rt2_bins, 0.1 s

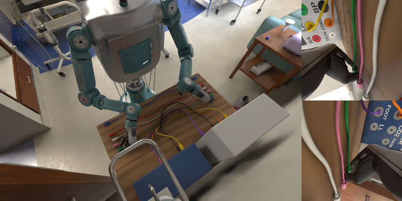R 503 -311 811, 3 -82 -57, 100 4 -1, 10, tips 15 29 125, 15 65 126, 7 43 74. L 503 311 811, 0 82 -57, -100 -1 0, 11, tips 14 -29 124, 15 -66 126, 7 -43 74. Base. Camera 728 -239 1582, -45 24 -86, 51 86 -3

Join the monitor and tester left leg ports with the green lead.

0 128 128 128 128 128 128 241 128 133 128 129 123 128 128 128 128 128 128 128 128 128 128 237 128 125 129 128 132 129 128 128 128 128 128 128
